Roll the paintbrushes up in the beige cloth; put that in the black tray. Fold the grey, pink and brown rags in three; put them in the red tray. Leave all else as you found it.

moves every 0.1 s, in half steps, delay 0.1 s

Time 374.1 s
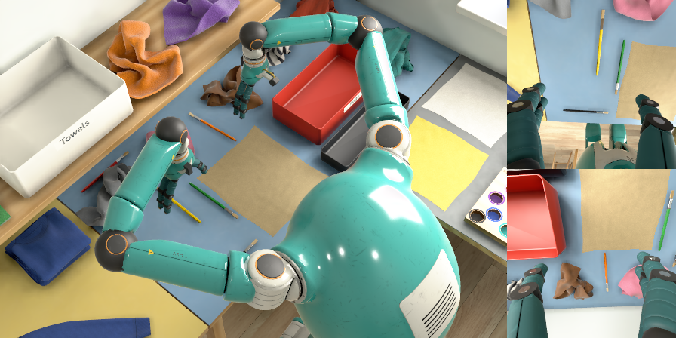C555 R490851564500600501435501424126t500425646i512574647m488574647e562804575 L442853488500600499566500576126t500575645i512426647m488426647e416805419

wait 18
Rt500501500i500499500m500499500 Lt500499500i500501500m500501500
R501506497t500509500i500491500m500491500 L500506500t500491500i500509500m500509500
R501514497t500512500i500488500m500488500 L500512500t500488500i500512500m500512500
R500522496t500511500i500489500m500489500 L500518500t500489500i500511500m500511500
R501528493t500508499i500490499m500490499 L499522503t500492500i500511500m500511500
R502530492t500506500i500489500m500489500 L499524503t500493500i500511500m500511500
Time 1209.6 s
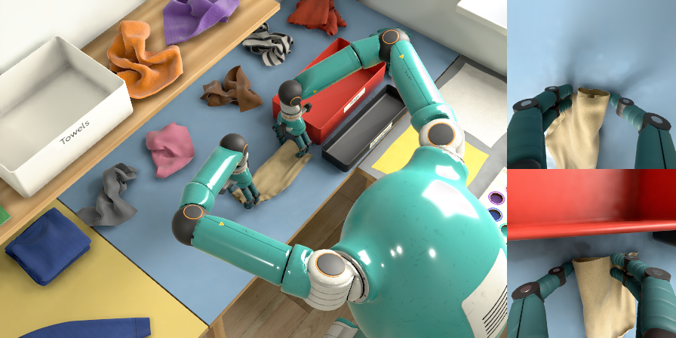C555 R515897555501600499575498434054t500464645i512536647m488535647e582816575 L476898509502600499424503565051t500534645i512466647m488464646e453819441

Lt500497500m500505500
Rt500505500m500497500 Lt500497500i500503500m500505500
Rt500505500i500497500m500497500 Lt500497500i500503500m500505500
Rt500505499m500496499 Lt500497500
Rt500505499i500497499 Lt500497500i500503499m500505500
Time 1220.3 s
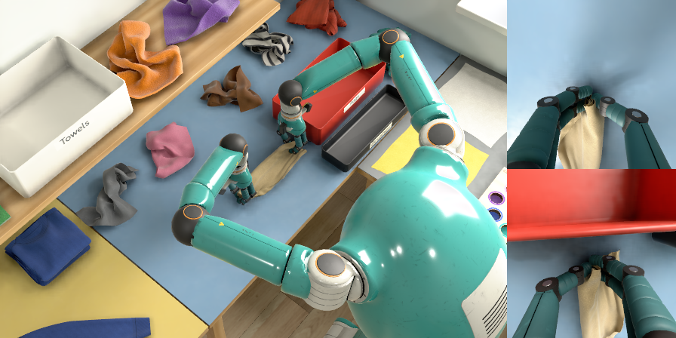C555 R515897555501600499575498434000t500493644i512505645m488509646e582816575 L476898509502600499424502565000t500508644i512493645m488491645e453819441

hold
hold
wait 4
R500500500t500506498m500493498 L500498500t500494497i500504498m500506498
R500496500i500497499 L500496500t500493497m500507498
R498492501t500507497 L501492502i500505498
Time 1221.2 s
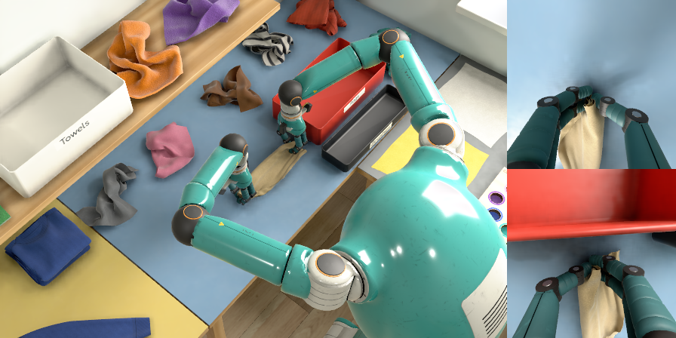C555 R515897555501600499575498434000t500494644i512505645m488508646e582816575 L476898509502600499424502565000t500507643i512494645m488491645e453819441

R497490499i500496499m500492497 L501490502
R499490498t500507497 L501488502
R501490497 L500488500
R499488498i500496498 L500488500
R500488500m500492497 L500488500m500507497
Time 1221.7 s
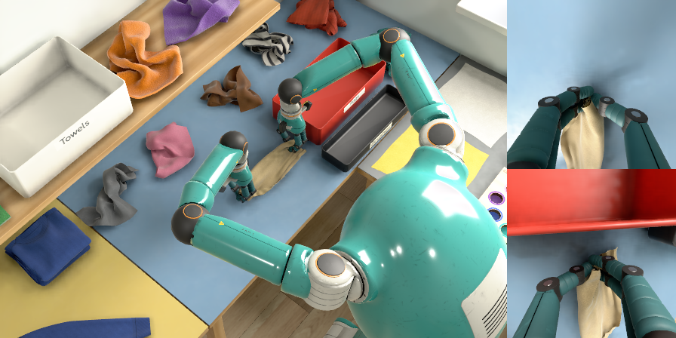C555 R515895554501600499575498434000t500494644i512504645m488508646e582815574 L476895509502600499424502565000t500507643i512495644m488491646e453818441

R500490500 L501488502
R502490499 L501488502
R500488500 L500488500
R500488500 L500490500
R500488500 L502490499
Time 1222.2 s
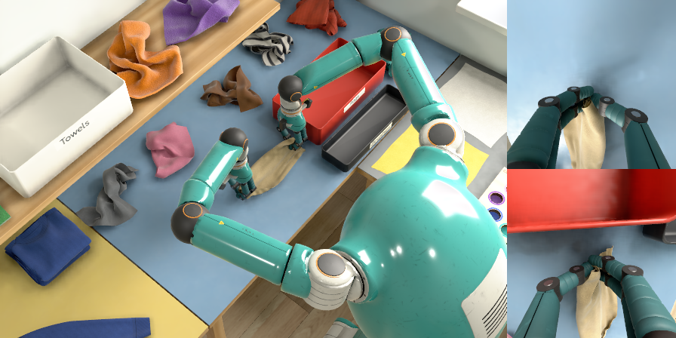C555 R515891554501600499575498434000t500494644i512504645m488508646e583814574 L476892509502600499424502565000t500507643i512495644m488491646e453816441

R500488500 L502488499
R499488498 L500488500
R499490498 L500490500
R500492500 L500492500
R500494500 L500494500
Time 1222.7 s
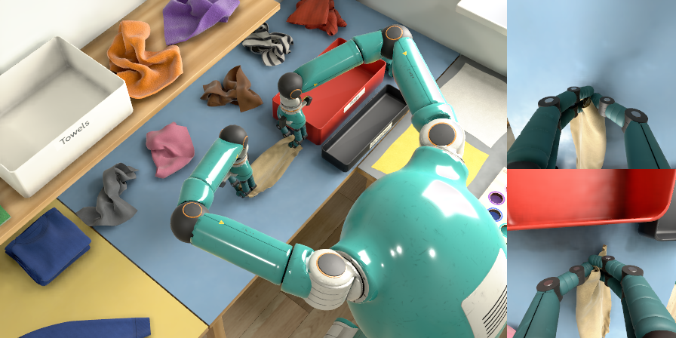C555 R515889554501600499575498434000t500494644i512504645m488508646e583812574 L476889509502600499424502565000t500507643i512495644m488491646e453815440

L500496500
hold
hold
hold
hold
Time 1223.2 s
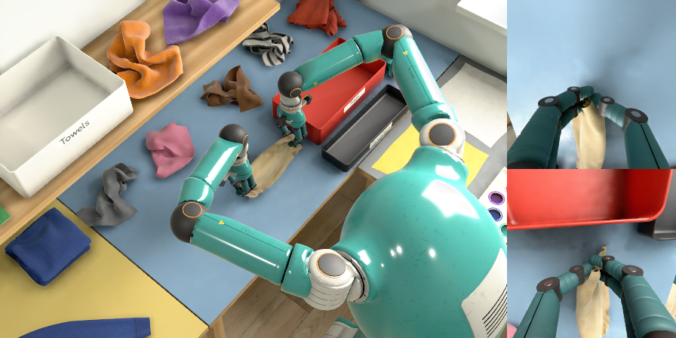C555 R515888554501600499575498434000t500494644i512504645m488508646e583812574 L476888509502600499424502565000t500507643i512495644m488491646e453814440

hold
hold
hold
hold
R502496499 L502496499
R505490497 L505492497501502502500
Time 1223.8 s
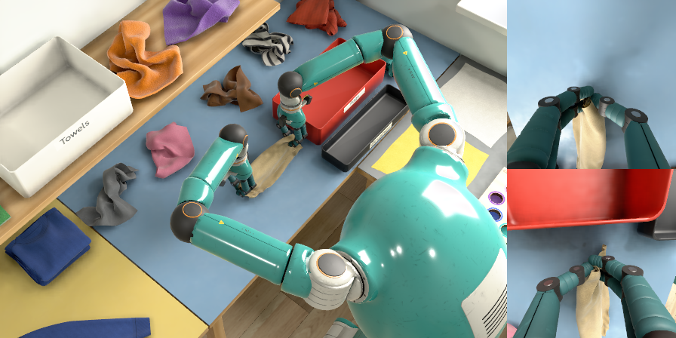C555 R515888554501600499575498434000t500494644i512504645m488508646e583812574 L476888509502600499424502565000t500507643i512495644m488491646e453814440

R508482493 L509482495
R513476491 L512476493
R517472489 L517472489
R520470487 L520470487
R525472487 L525472487
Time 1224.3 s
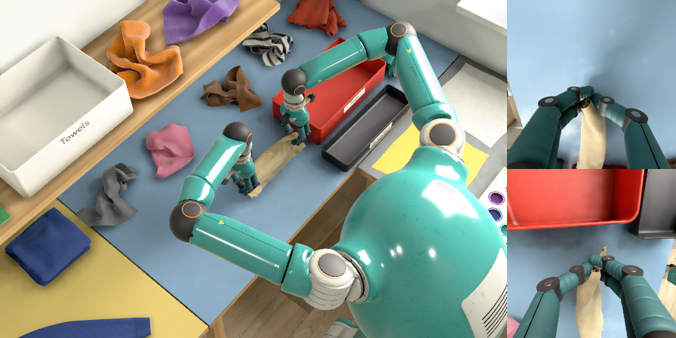C555 R518882552501600499575498434000t500494644i512504645m488508646e587809575 L479883507501600499425501566000t500507643i512495644m488491646e453811439

R527474487 L527476487
R530478488 L532478487
R533482489 L534480488
R534484488 L534484488
R537486489 L537486489
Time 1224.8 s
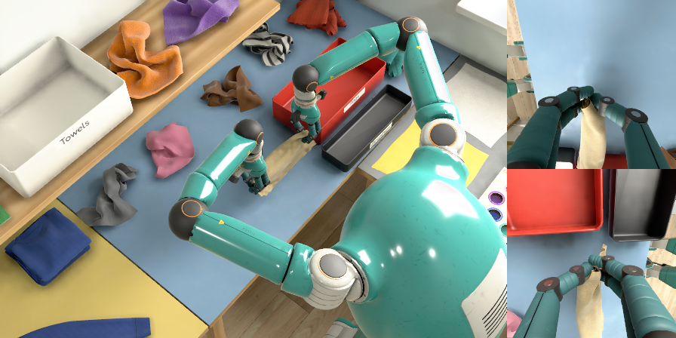C555 R526876548501600499575498434000t500494644i512504645m488508646e594806575 L488877504501600499425501566000t500507643i512495644m488491646e454807439

R537488493e531486499 L537488493
R538488498 L538490498
R538490502 L538492502e513486520
R538494507 L538494507
R537496514501500497500 L538496511
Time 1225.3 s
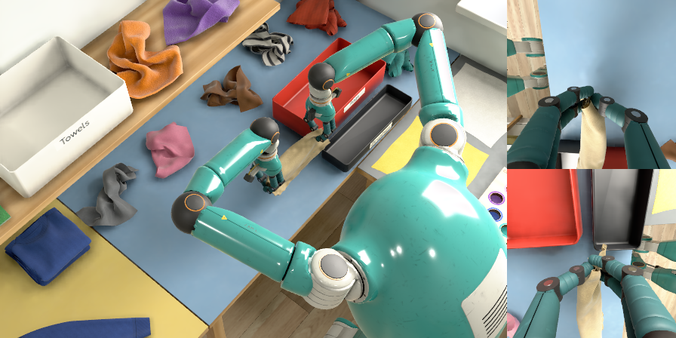C555 R536873547501600499575498434000t500494644i512504645m488508646e605803575 L498874503501600499425501566000t500507643i512495644m488491646e456804443

R536496517 L537496514
R536496517 L538496516
R538496516 L539496517
R537498518 L537496518
R536498519 L536498519
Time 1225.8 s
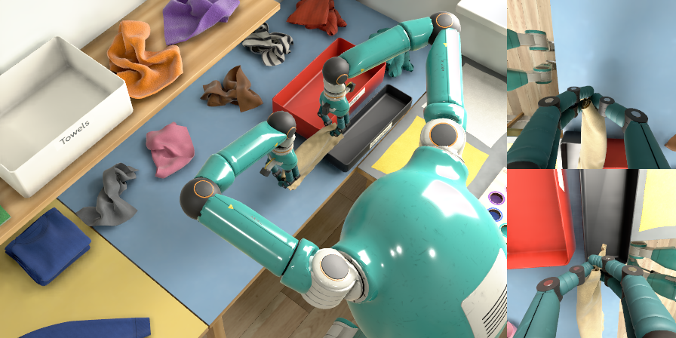C555 R546872551502600499575498434000t500494644i512504645m488508646e616803574 L508873507501600499425501566000t500507643i512495644m488491646e461803451

R532498521 L533500523
R530498525 L531500527
R530500529 L529498528
R528500530 L529498528
R526500531 L530500529
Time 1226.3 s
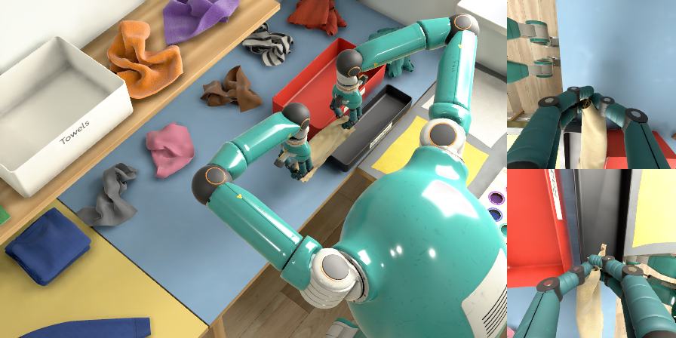C555 R555872558502600499575498434000t500494644i512504645m488508646e627803571 L516872514501600499425502566000t500507643i512495644m488491646e468804460

R526500531 L528500530
R528500530 L528500530
R528498530 L528500530
R528498530501500502500 L528500530
R528500530 L528500530
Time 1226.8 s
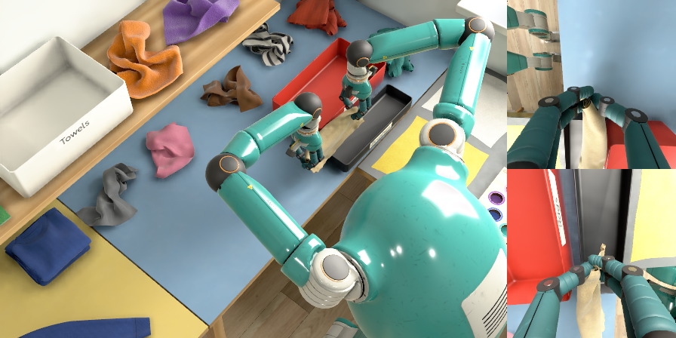C555 R562872566502600499575498434000t500494644i512504645m488508646e635802568 L524872522501600499425502566000t500507643i512495644m488491646e475805468

R528500530 L530500529
R528500530 L529500528
R528500530 L527500529
R528500530 L528500530
R528500530 L528500530
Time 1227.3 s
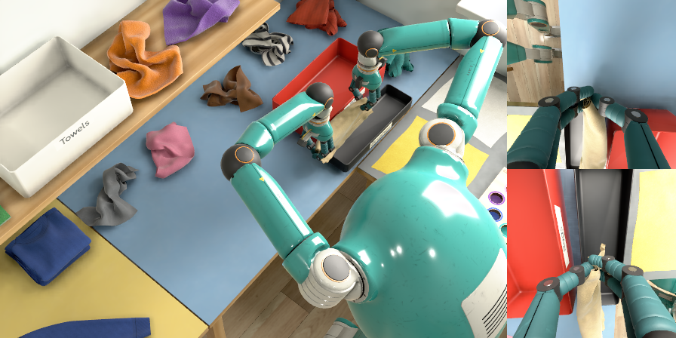C555 R570872575502600499575498434000t500494644i512504645m488508646e642802564 L532872530501600499425502566000t500507643i512495644m488491646e484806475

R528500530 L528500530
R528500530 L528500530
R526500531 L528500530
R526502531 L528500530
R528502530 L528502530
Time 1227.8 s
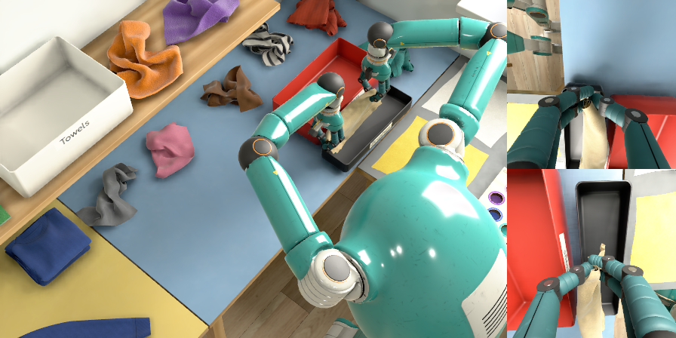C555 R578872583502600499575498434000t500494644i512504645m488508646e647802561 L539873538501600499425502566000t500507643i512495644m488491646e495807481

R528502530 L527504529
R526504531 L527504529
R526506531 L526504531
R525504530 L526506531
R524504528 L524506528
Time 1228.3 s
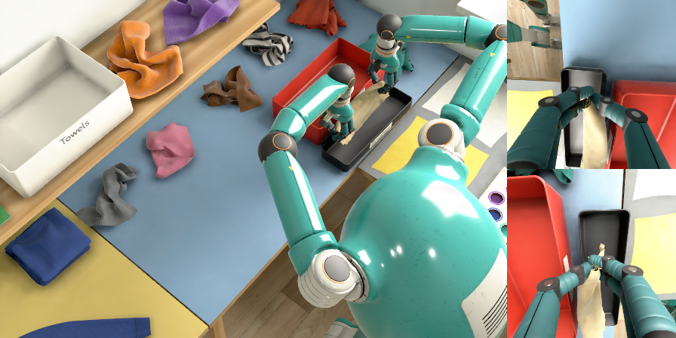C555 R585873591502600499575498434000t500494644i512504645m488508646e649801559 L547874547501600499425502566000t500507643i512495644m488491646e507810485

R520504523e508510498 L521504522
R513502516e506510499 L516502516
R506500511e502500499 L508500511
R505502504 L503500505
hold
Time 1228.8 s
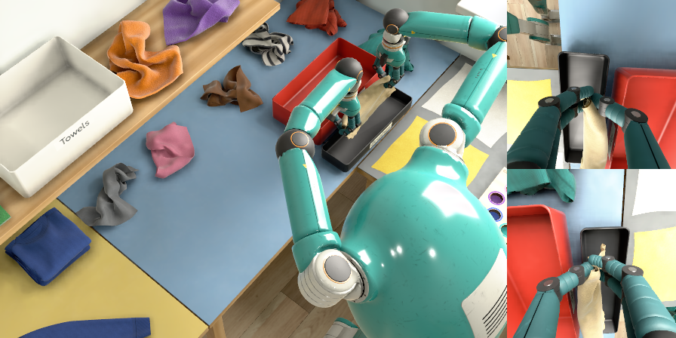C555 R589874596502600499575498434000t500494644i512504645m488508646e650802559 L551874551501600499425501566000t500507643i512495644m488491646e514812487

R500500500
hold
hold
hold
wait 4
R502502499502500504500 L500502500501500502500
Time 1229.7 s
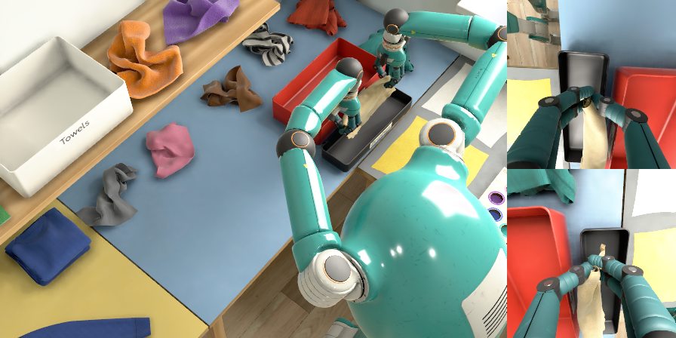C555 R589874596502600499575498434000t500494644i512504645m488508646e650802559 L551875551501600499425501566000t500507643i512495644m488491646e514812487

R502504499504500507500 L500504500505500504500
R504506498508500510500 L500506500509500509500
R504508498511500512500 L498508501511500512500
R503510496512500514500 L498508501512498514500
R504510498513500516500 L498508501512498514500
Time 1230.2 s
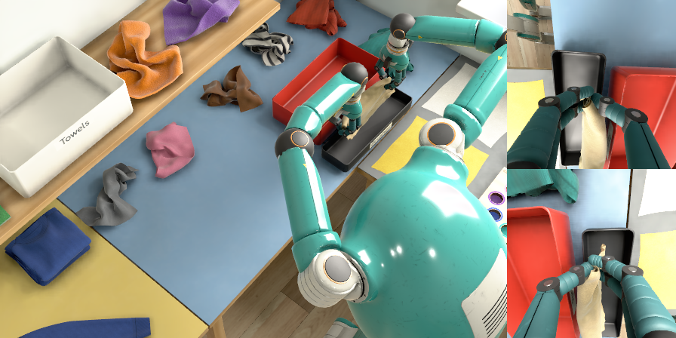C555 R589876596493599507575510435000t500494644i512504645m488508646e656801554 L551876552492599507425490565000t500507643i512495644m488492646e513810487

R504510498512500514500 L498508501512500514500
R504510498510500515500 L498508501511500512500
R504510498510500515500 L498510501511500512500
R504510498512500514500 L499510503512500514500t500494497
R504512498511500512500 L500510500509500513500
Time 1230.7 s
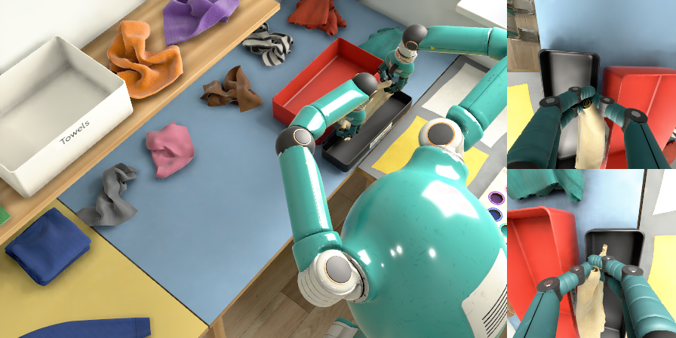C555 R590878595480596518573527437000t500494644i512504645m488508646e662801547 L550879552480596518427473563000t500506643i512497644m488492646e514807487

R502512499508500510500 L502512499508500510500
R501514497506500506500 L502516499506500506500
R501518497503500505500 L500518500
R502518499502500504500 L500518500501498502500
R502518499 L502518499502498504500
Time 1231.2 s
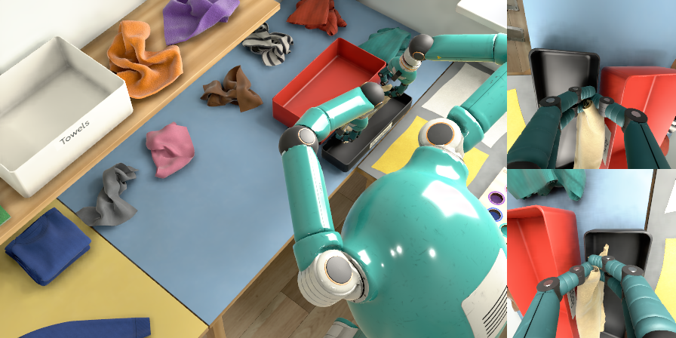C555 R590883595474594522571534438000t500494644i512504645m488508646e664801545 L550883552475594522429467561000t500506643i512497644m488492646e515808487

R500514500501500502500e501506502 L502514499
R500510500 L500510500
hold
L500502500
hold
